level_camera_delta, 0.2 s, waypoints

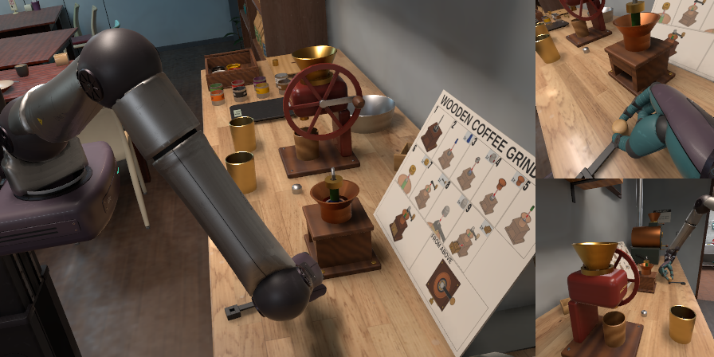R -56 605 746, -45 73 51, 75 0 66, 11, tips 15 28 124, 15 62 126, 7 45 63, -10 43 56, -21 39 53. Base. Camera 1555, -6 47 88, 99 12 0

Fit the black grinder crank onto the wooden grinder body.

R502480501500502500489t501516496i502485495r500500499l501500500 B500500500
